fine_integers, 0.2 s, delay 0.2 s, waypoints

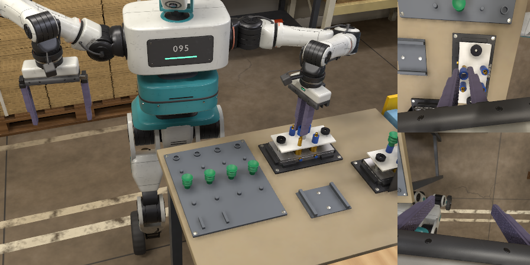R 369 -348 256, 0 0 -100, 0 -100 0, 128. L 364 338 126, 1 -1 -100, -95 -33 -1, 19. Base. Camera 1365 -159 991, -76 14 -64, 17 99 1
36934,-34805,25597,-31399,-7,2,12800,36398,33839,12568,25568,-18226,203,1874,0,0,0

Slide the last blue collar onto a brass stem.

36973,-34844,25531,-31410,-7,4,12800,36212,34290,12266,25580,-18240,47,0,19,-3,-2
